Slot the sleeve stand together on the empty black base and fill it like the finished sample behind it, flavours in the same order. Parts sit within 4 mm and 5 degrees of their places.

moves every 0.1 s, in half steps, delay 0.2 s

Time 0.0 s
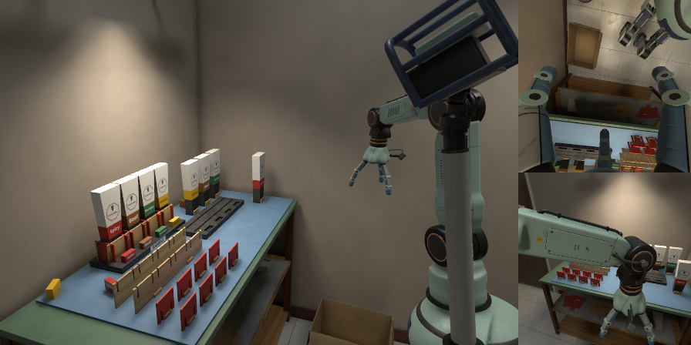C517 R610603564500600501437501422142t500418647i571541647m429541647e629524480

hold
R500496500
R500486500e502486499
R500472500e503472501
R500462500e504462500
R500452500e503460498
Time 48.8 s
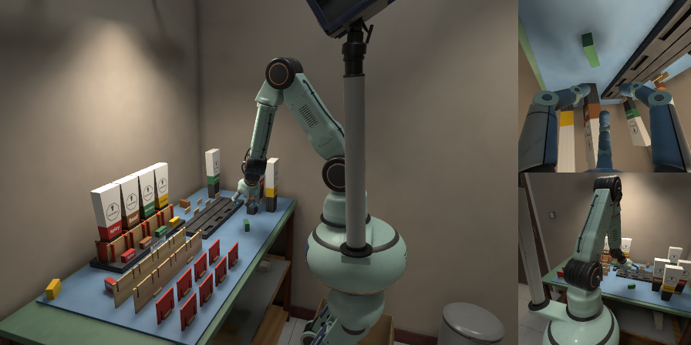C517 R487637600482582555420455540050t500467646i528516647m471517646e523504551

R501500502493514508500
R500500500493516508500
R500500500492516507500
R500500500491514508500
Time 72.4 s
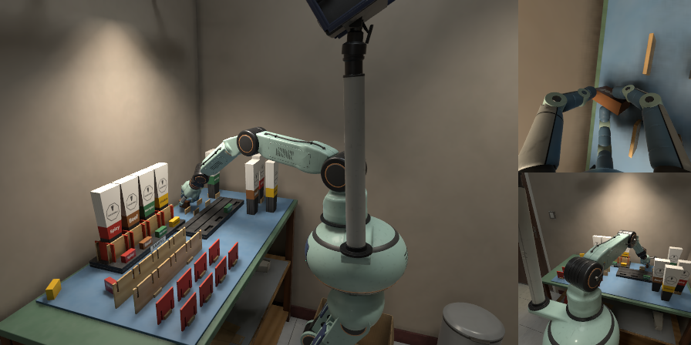C517 R409661658454572552547570446028t500478646i519511646m481511646e496569581

Rt500508496i488493494m511494494
R500502500t500513493i482490489m517490489
Rt500511494i483492490m517491490
Rt500509496i484494491m517492491
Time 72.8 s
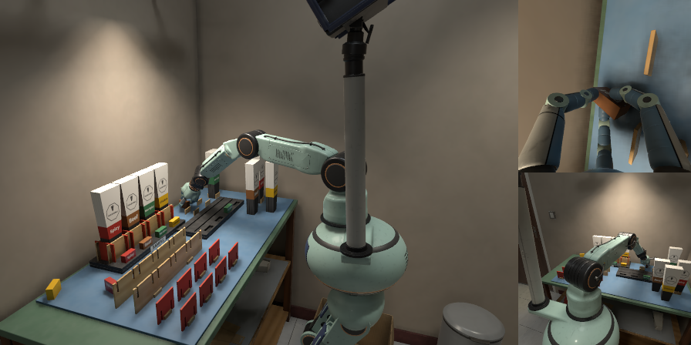C517 R408661659453571553547571447018t500483644i515506645m484508645e496570581

Ri484495492
hold
Ri483496491
hold
R500498500
R500482500
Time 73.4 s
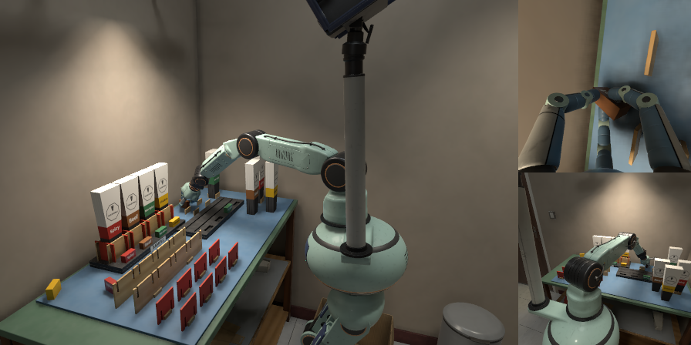C517 R408661659453571553547571447018t500484644i515506645m484508645e496570581

R502464499
R502458499t500506498i483496492m519493490
R500464500t500505498
R500478500m520494490
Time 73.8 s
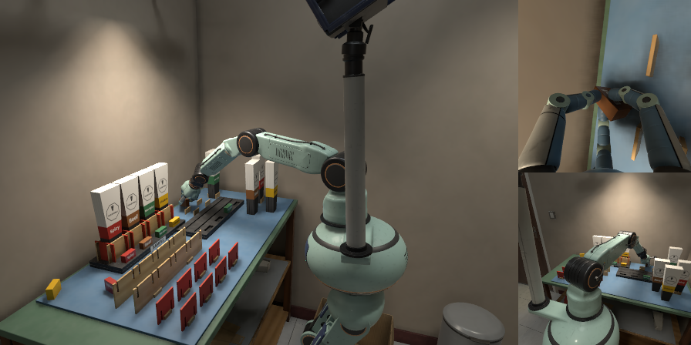C517 R409656659453571553547571447016t500486643i514507645m483507645e497565580

Ri483496491
hold
Ri482496491
R499500498497502499500i482497491m520494489
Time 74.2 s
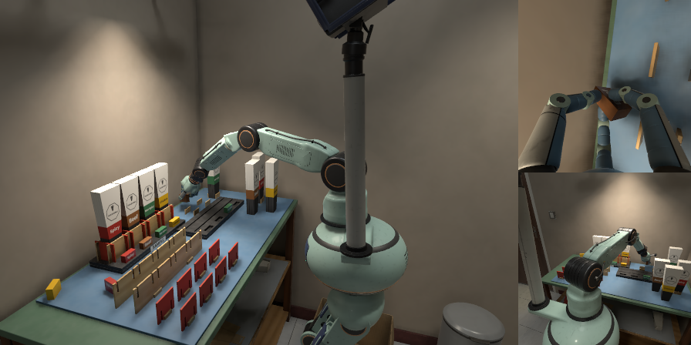C517 R409653659453571553547570447016t500486644i514507645m483508645e497563580

R509496492486514499500t500504498
R524492482474530499500m521494489
R546486463464544497500
R564486447458556494500m521495489
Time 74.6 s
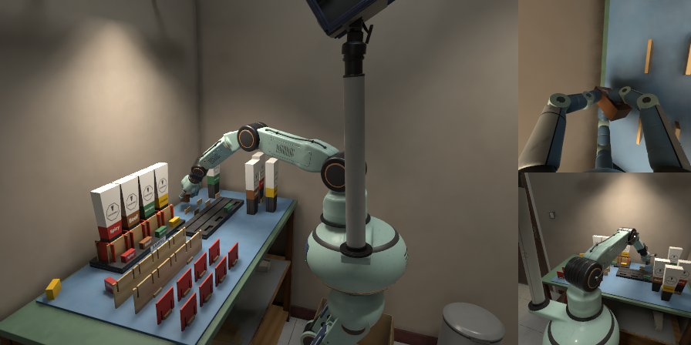C517 R411652657459576550540564435016t500486643i514508645m483508645e497561580

R577484441458560491500t500503499
R582486438462560489500i481496490
R586488437465562487500
R590490435469566485500
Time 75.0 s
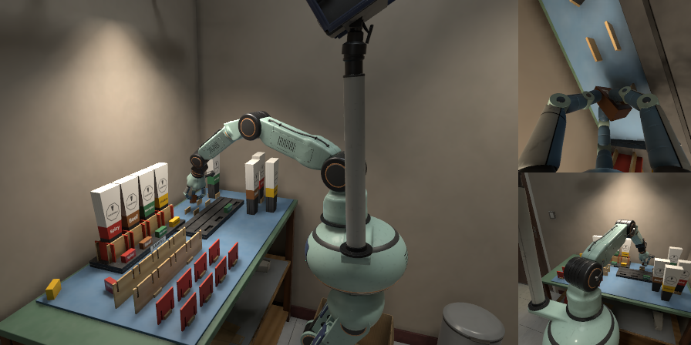C517 R427649645481591538509540409016t500486644i514508645m484508645e499548576

R592494434473568481500t500502499i481497490m521495489
R594496435476568477500
R596498434479570475500
R596498434483570473500
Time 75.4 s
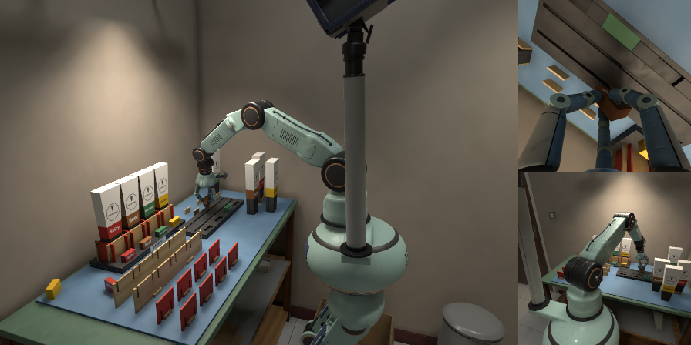C517 R447648630507598521466522409016t500486644i514508645m484508645e502540574

R597502436488570470500m521496489
R594506438492568465500
R593510441495566464500t499501500
R591512442500568459500
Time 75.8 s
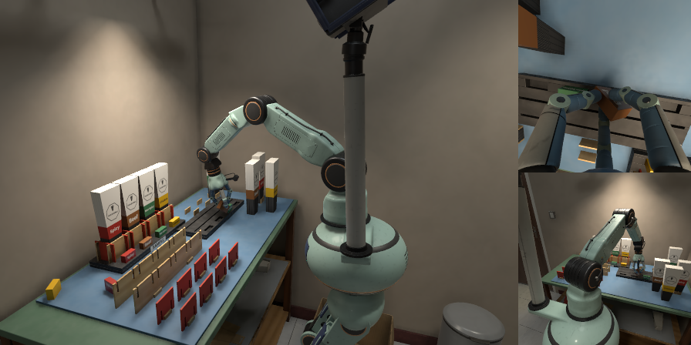C517 R468648615533595501429525434016t500486644i514508645m484508645e503536573

R586512445503564457500
R583516448507562455500t499501499
R572518457510558453500t499501499i481498490m521497489
R558518465511550455500t499500500i481498491
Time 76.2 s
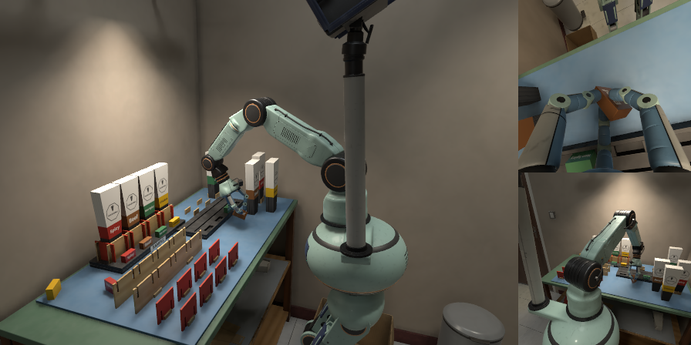C517 R487651603555582482417550473016t500486644i514508645m484508645e503540575

R537514477510536465500t499500500i480498490m522496488
R519510489507524475500t499500500
R509514495502512487500i481498490
R502518499500504496500t499500500m522497489
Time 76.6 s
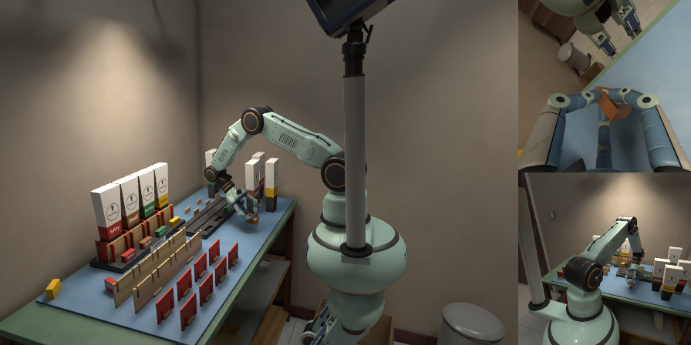C517 R496653597567567469430571500017t500485644i514508645m484509645e501548578

R500514500t499500500
Rt499500500
Rt499500500
Rt499500500
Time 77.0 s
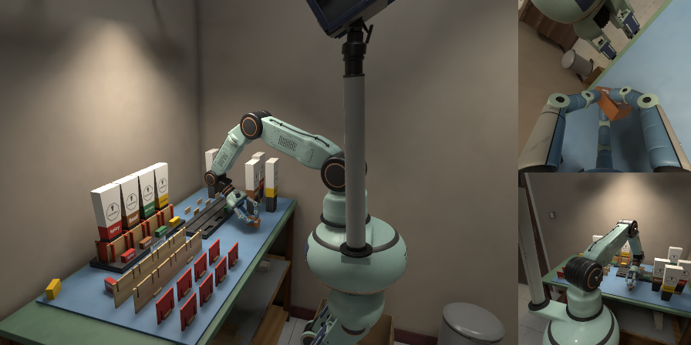C517 R497656596568566467431572501017t500485644i514508645m484509645e500551579

Rt499500500
R500500500502498499500t499498501i487499494m515498493
R500502500505496497500
R500502500507496496500i486499494m518496491
R500502500504496495500t500505498i490495495m510494495
R500502500504496495500
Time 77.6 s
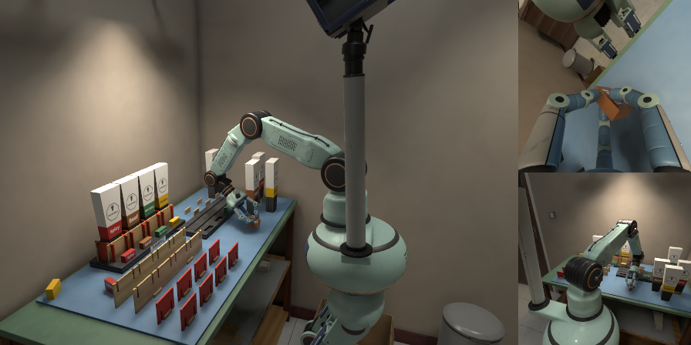C517 R497656597570565470432573502018t500484645i515508645m484509645e499551578

R500502500506496494500t500504498m511495495
R502502499507496496500i489496495m512497495
R502502499505496497500
R500502500504496495500
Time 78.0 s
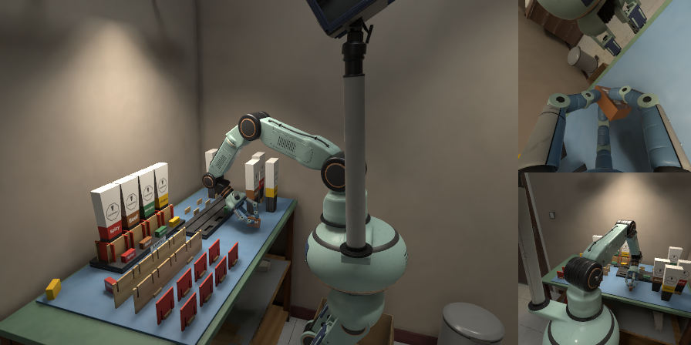C517 R497657597573564475435576503017t500485644i515507645m484507645e498552577

R500502500504496495500
R500504500504496495500i488497495
R503504501506496494500t500502499
R503506501505496497500
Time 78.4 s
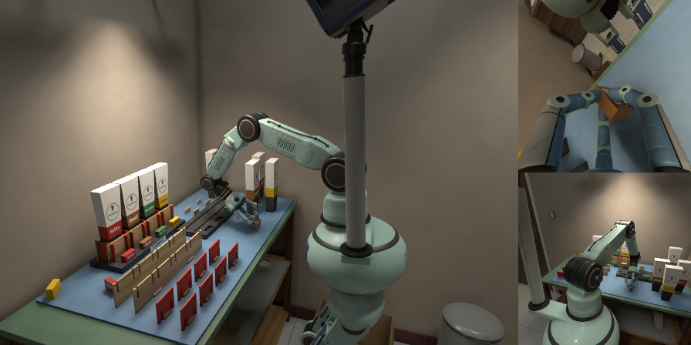C517 R497657597575562479437577504017t500485644i515507645m484507645e497553576

R500510500503496498500m513497494
R500520500m513498494
R500526500i488498495
R500518500
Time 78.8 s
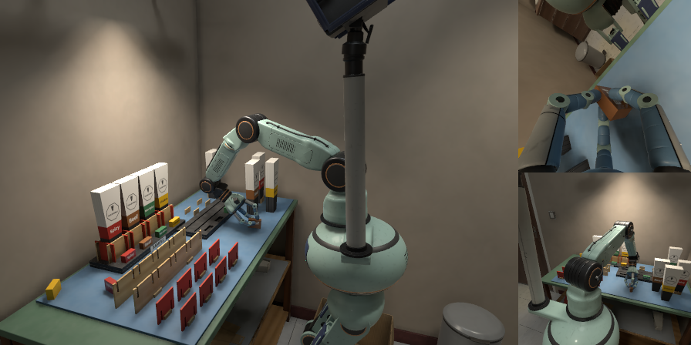C517 R498659597577561483439579504017t500485644i515507645m484508645e496555575

hold
Ri486497494m514497494
Ri487498494m513498494
Rt500501500i490498496m510498496
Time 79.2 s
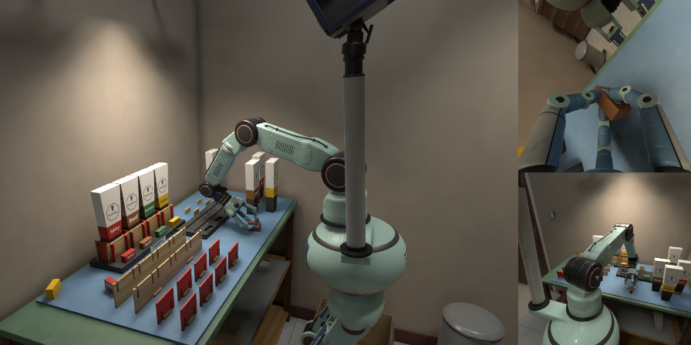C517 R497662597577561483439579504017t500485644i515507645m484508645e495557575

Ri497499499m503499499
Rt500499500i501500500m499501500
Rt500497500i503502500m497502500
Rt500495500i504503500m496503500
Rt500490502i507505501m494505501
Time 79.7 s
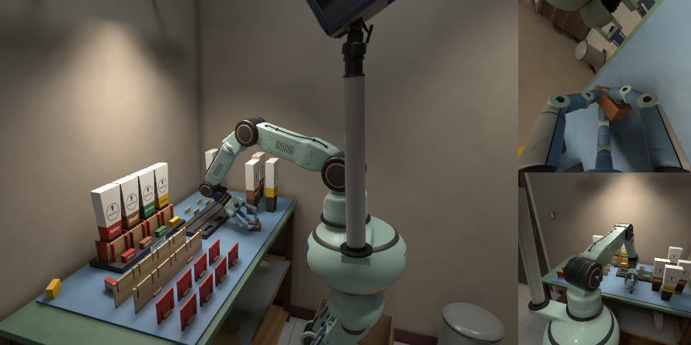C517 R497662597577561483439579504019t500485644i517507645m483508645e495557575

Rt500491502i506505501
hold
Rt500497501
Rt500498501
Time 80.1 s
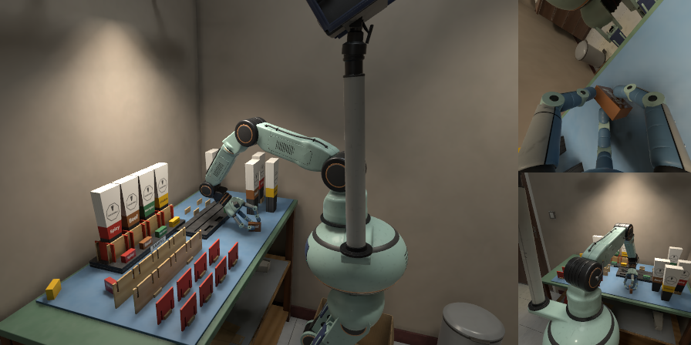C517 R498662597577561483439579504036t500475646i523512646m477513646e495557575

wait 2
R500468500t500495500i505503500m495503500
R500438500503502501500
R500426500521516509500t500496500
R503432501538530518500
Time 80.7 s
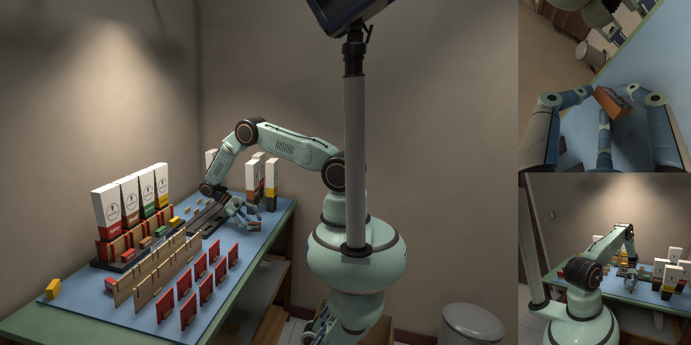C517 R497658597577561483439579505044t500470647i526515646m474514646e497551574

R505446502545538523500
R505464502544540526500
R504478502536538523500
R502486503530534520500
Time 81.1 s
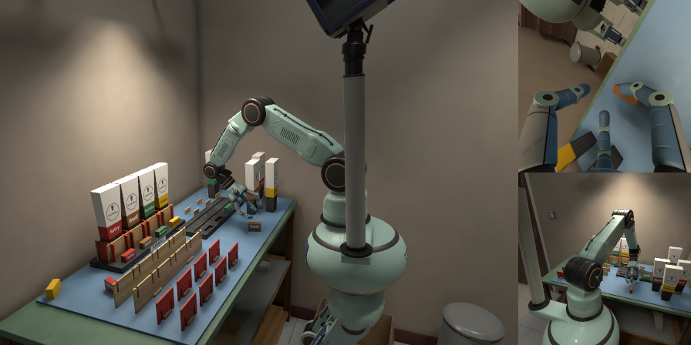C517 R498645597564575486434564539050t500467647i529516646m471516646e505531571

R501492502523530517500
R501494502518524515500
R503494501514520513500
R503496501512518509500
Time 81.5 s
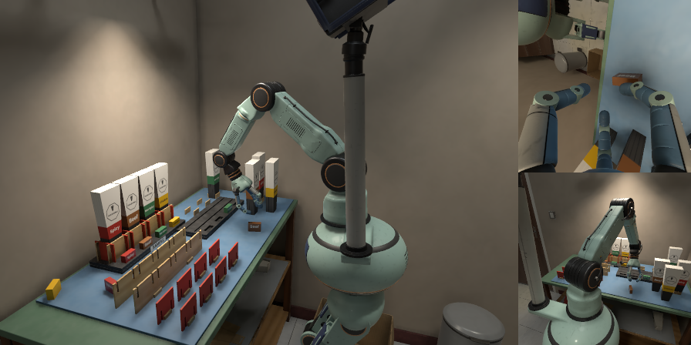C517 R498642598550586489439543566050t500467647i529516646m471516646e512522569

R501498502509516508500
R501498502509516508500
R502498499509514508500
R502498499507514508500
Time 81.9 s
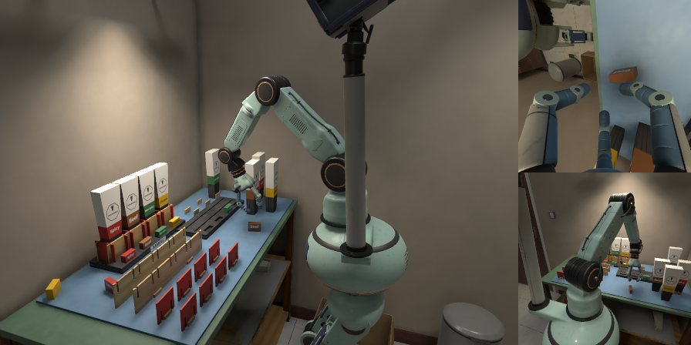C517 R498642598542591491445533577050t500467647i529516646m471516646e515518568

R501498502507514508500
R501498502508514509500
R500500500508514509500
R502500499507516508500
